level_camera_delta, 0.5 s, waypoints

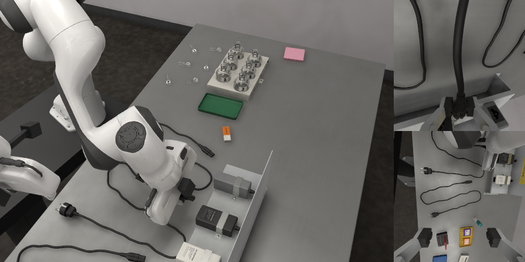R -327 614 443, 28 95 14, 91 -22 -34, 80. L -55 865 602, 33 93 13, 39 -26 89, 18. Camera 1804, -1 72 69, 100 2 0

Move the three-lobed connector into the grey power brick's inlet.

R500500500500500500500 L517498534441499526482
